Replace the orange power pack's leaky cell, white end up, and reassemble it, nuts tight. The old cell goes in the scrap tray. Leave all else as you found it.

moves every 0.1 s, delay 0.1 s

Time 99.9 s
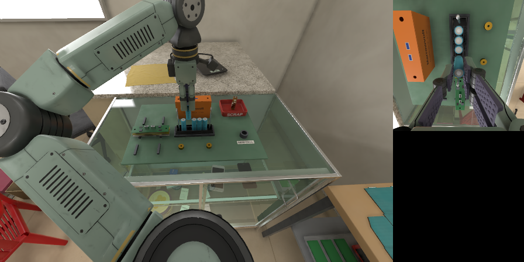C547 R489572348500600503506503400016e425543291 E497547

R500506500
R500506500
R500506500
R500505500
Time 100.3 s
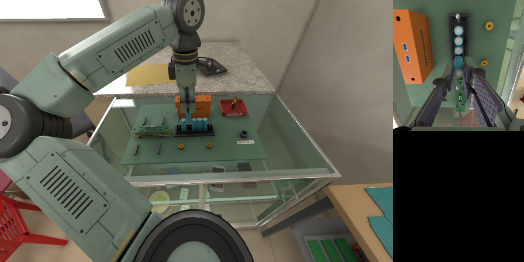C547 R489574348500600503506503400016e425544291 E497547

R500505501
R500505501
R500505500
R500505500
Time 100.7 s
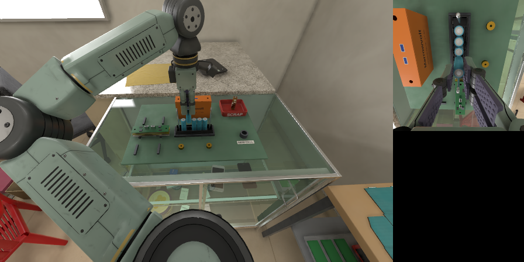C547 R489576348500600503506503400016e424546291 E497547

R500506500
R500506500
R500506499
R500505499
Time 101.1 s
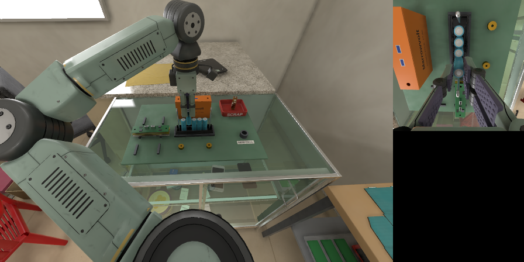C547 R489579348500600503506503400016e424547291 E497547

R500505500
R500505501
R500506500
R500505500
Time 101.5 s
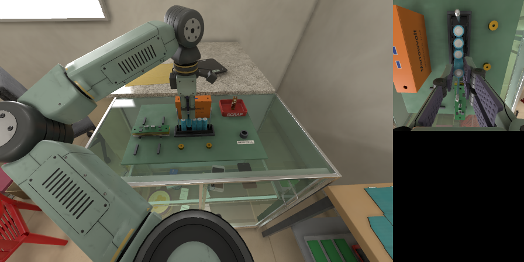C547 R489581348500600503506503400016e423548291 E497547

R500505500
R500505500
R500506500
R500506500
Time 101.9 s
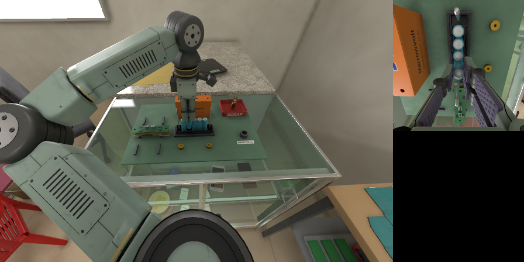C547 R489583348500600503506503400016e423549291 E497547

R500505500
R500505500
R500506500
R500506500
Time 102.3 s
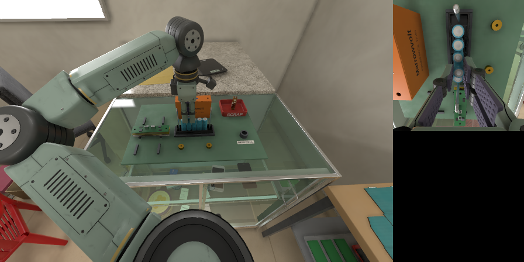C547 R489586348500600503506503400016e422550291 E497547

R500505500
R500505500
R500505500
R500505500
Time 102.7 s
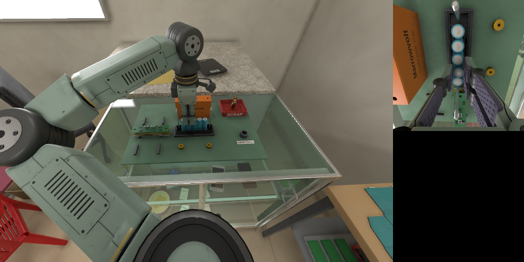C547 R489588348500600503506503400016e422551291 E497547

hold
hold
hold
R500500500500500500515
hold
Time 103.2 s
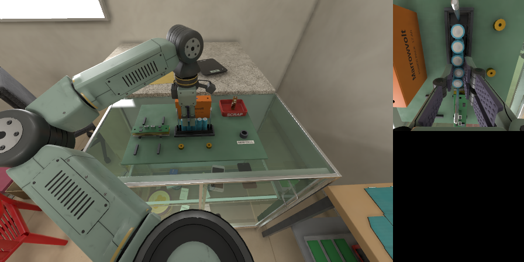C547 R489589348500600503506503400017e422552291 E497547

hold
hold
hold
hold
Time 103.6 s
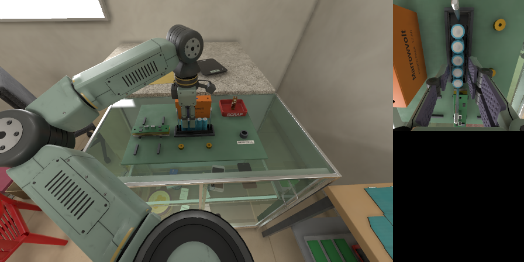C547 R489589348500600503506503400032e422552291 E497547

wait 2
R500489500
R500476500
R499462500
R495455499
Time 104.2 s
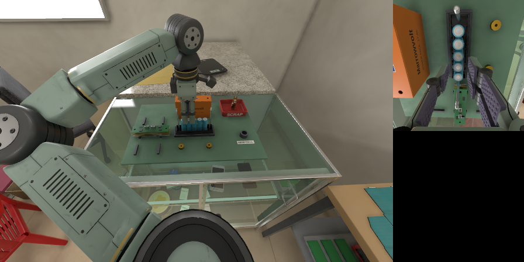C547 R489582348500600503506503400032e423550291 E497547

R479463498499500500500
R461476497499500500516e492484472
R449490497499500500500e486492466
R445498496499500500500e485501469
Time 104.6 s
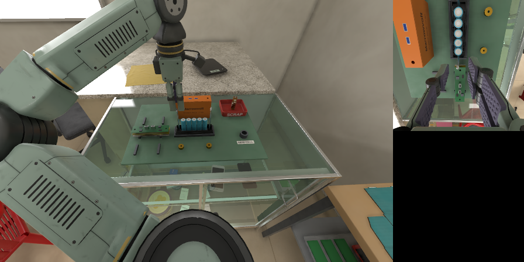C547 R475569347500600502506502400039e421542282 E497547

R445508496498500500500e486501467
R449516497e488503470
R464529497499500501500
R481540499
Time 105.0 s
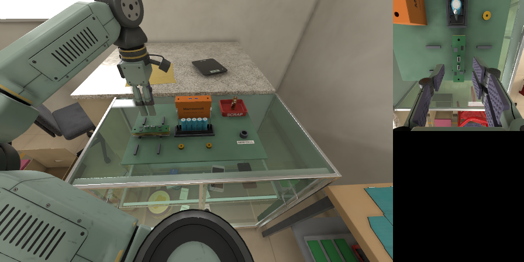C547 R454575345501600500506500400048e415545270 E497547

R492539500
R498526500
R500513499
R501505500
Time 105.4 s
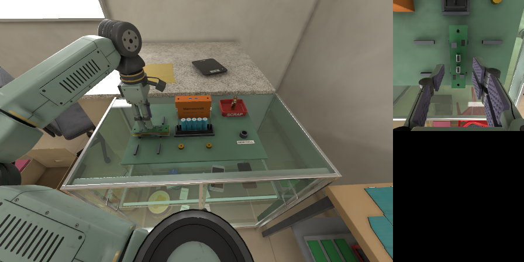C547 R452587345500600500505500400048e413551268 E497547

hold
hold
R500508500e501494496
R500517500e501491493
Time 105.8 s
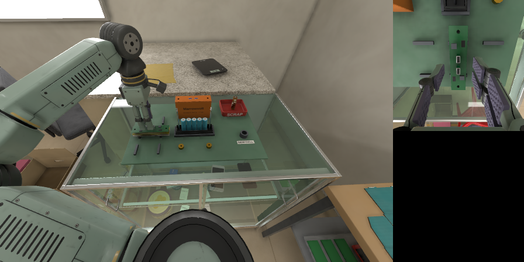C547 R452588345500600500505500400048e413552268 E497547

R500523500e499498494
R500525500
R500524501
R500518501
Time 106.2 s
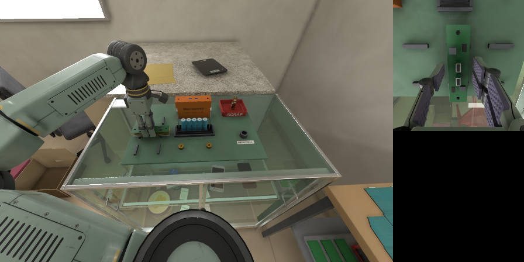C547 R452598345500600500506500400048e412551266 E497547

R500510500
hold
hold
R500499500500500500482
hold
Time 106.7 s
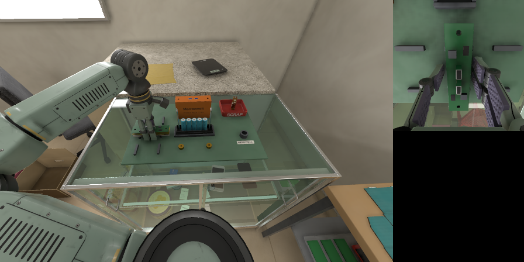C547 R452602345500600500505500400048e411554266 E497547

R500500500
hold
hold
hold
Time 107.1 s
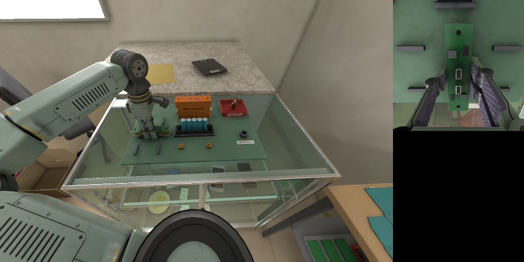C547 R452601345500600500505500400034e411554266 E497547

hold
R500500500500500500495
hold
hold
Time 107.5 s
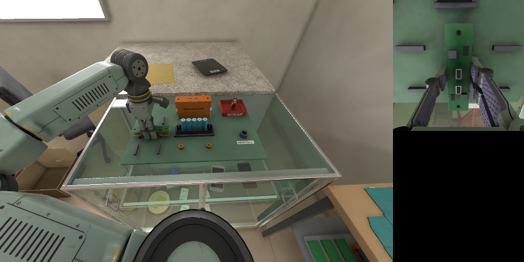C547 R452601345500600500505500400033e411554266 E497547

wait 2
R500490500
R500479500
R500465500
R500455500
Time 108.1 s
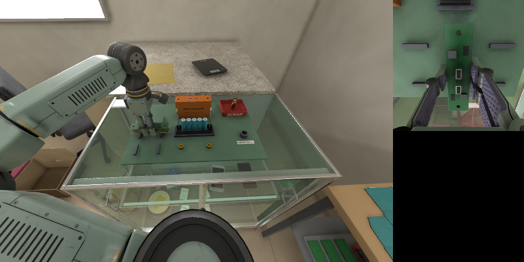C547 R452596345500600500506500400033e412552266 E497547

R500449500
R503450500
R515458501
R529469502
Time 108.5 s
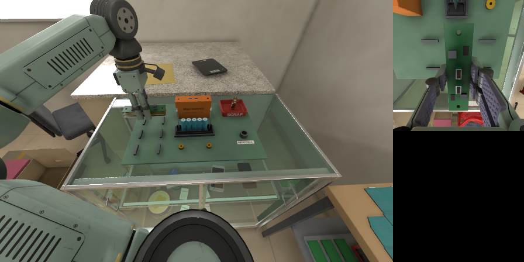C547 R455573346500600500506500400033e417540268 E497547

R541484504
R548495504
R551500504
R552500504e515498530
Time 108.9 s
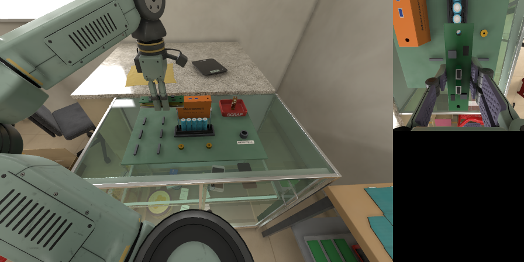C547 R471569347499600500505500400033e422535275 E497547

R551500504e516501532
R545501503
R531506502
R516511501
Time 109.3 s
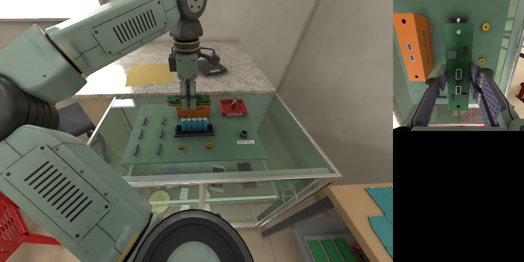C547 R491569349499600500505500400033e429533287 E497547

R505509501500499499500
R501503500
hold
hold
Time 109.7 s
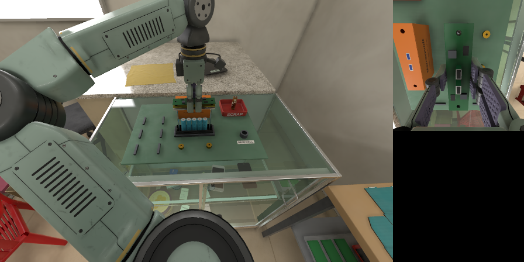C547 R494572349500600500506500400033e430534289 E497547

hold
R500502500
R500504500500501500500
R499506500
R500507500
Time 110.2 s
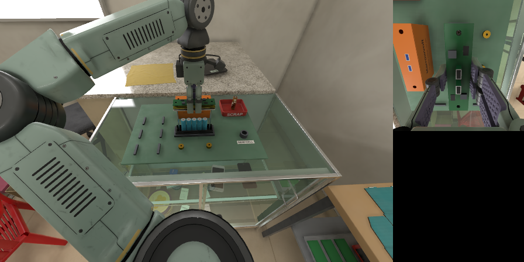C547 R494574349500600500505500400033e429535289 E497547

R500508500
R500507500
hold
R500501500
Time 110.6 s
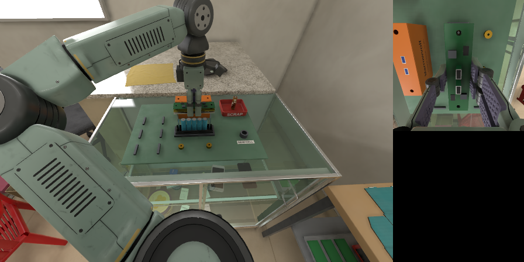C547 R494576349500600499505499400033e429536290 E497547

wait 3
R500500500
R500503500
R500505500
R500506500
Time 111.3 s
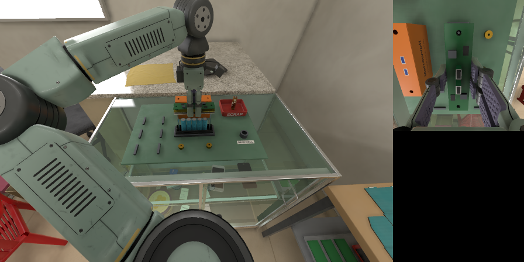C547 R494577349500600500505500400033e429536290 E497547

R500505500
R500505500
R500505500
R500505500
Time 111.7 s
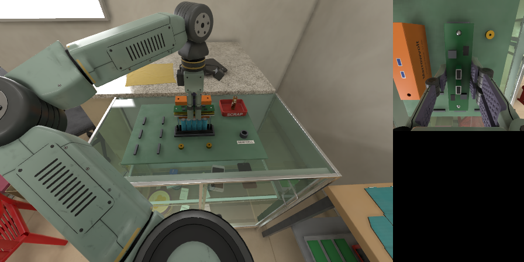C547 R494580349500600500505500400033e428537290 E497547

R500505500
R500506500
R500506500
R500505500
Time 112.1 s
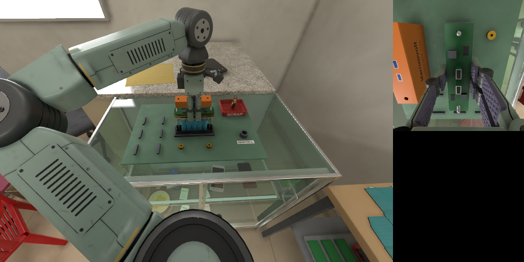C547 R494582349500600500506500400033e428538290 E497547

R500505500
R500505500
R500505500
R500505500
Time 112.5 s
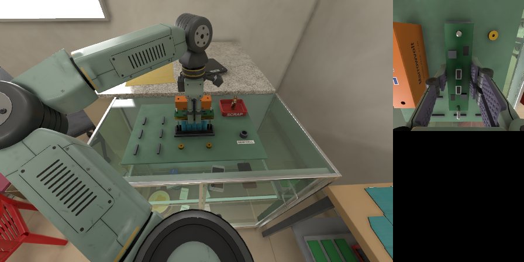C547 R494585349500600500505500400033e427539290 E497547

R500504500
hold
hold
R500500500500500500513
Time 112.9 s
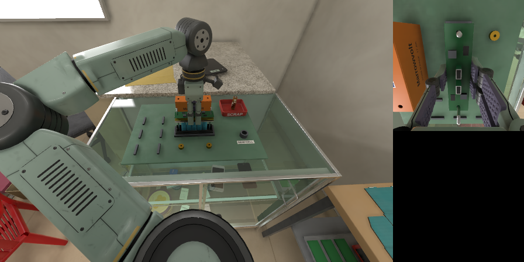C547 R494586349500600500506500400033e427540290 E497547

hold
hold
hold
hold
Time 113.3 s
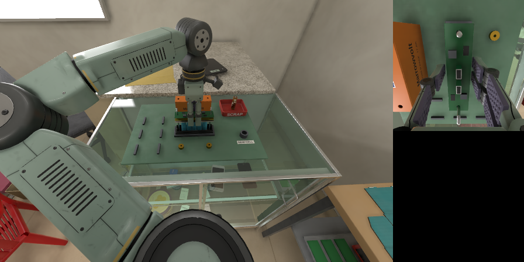C547 R494586349500600500506500400047e427540290 E497547

hold
R500491500
R500480500
R500469505
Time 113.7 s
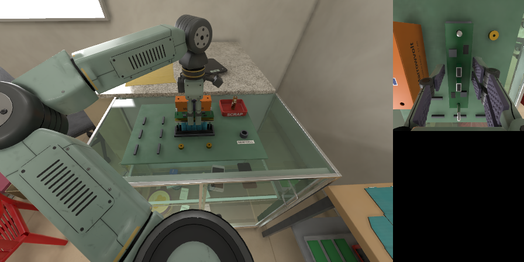C547 R494584349500600500506500400046e427539290 E497547

R499464513500500500510
R499475529
R498489542
R498499548
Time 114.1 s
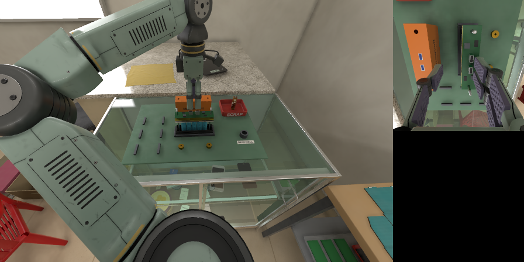C547 R493572360500600499506499400057e434535296 E497547

R498502545
R498507531
R498512517502500501500
R499509507
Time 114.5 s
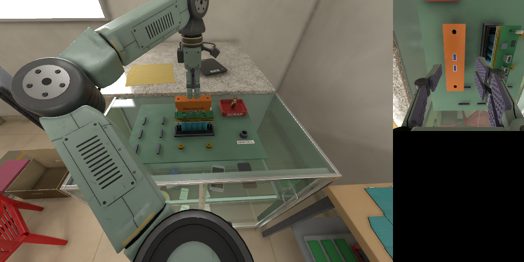C547 R492573373500600499506499400056e440537304 E497547

R500504502501500500500
hold
hold
R501507500
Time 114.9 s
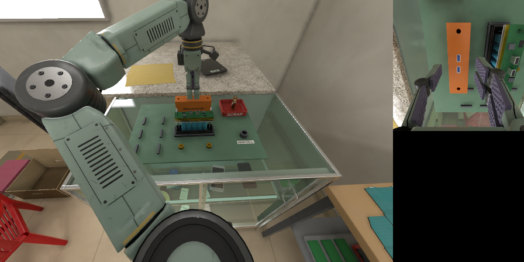C547 R492575374500600500506500400056e439538305 E497547

R501514500
R500521500
R499523500
R499521500
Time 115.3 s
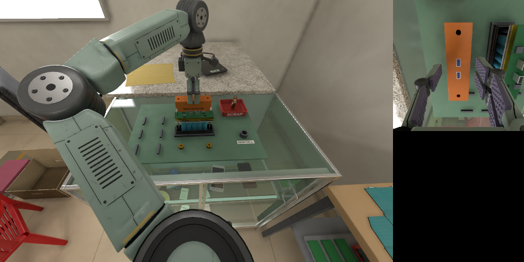C547 R492583374500600500506500400056e437541305 E497547

R500516499
R500508500
hold
hold
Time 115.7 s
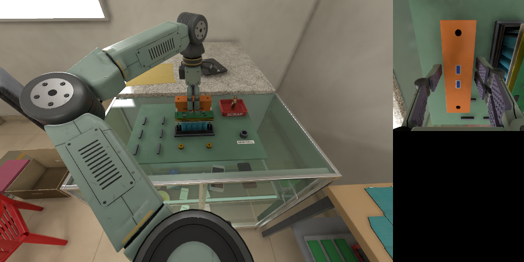C547 R492587374500600500506500400056e436543305 E497547

R500500500500500500480
hold
hold
hold
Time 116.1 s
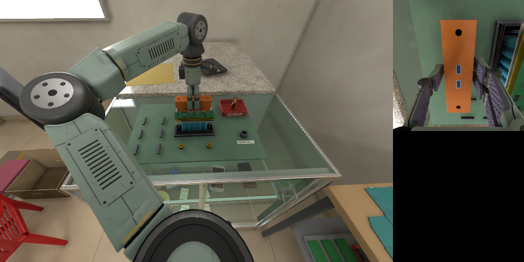C547 R492587374500600500506500400046e436543305 E497547

hold
hold
hold
R500500500500500500495
hold
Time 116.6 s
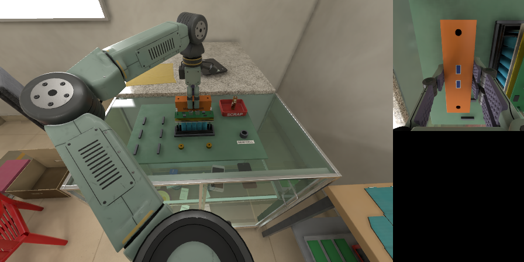C547 R492587374500600500506500400040e436543305 E497547

hold
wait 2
R500490500
R500479500
R501466500
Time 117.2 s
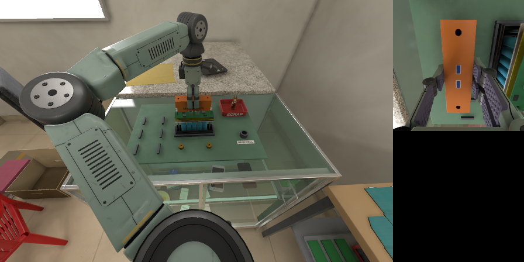C547 R492586374500600500506500400040e437542305 E497547

R500457500
R500451499
R501450496
R501456485
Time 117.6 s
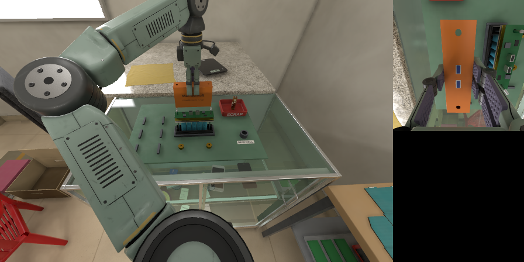C547 R492569374500600500506500400040e441535304 E497547

R501467471
R501481460e487485474
R502494454e481497477
R502507457e477512485
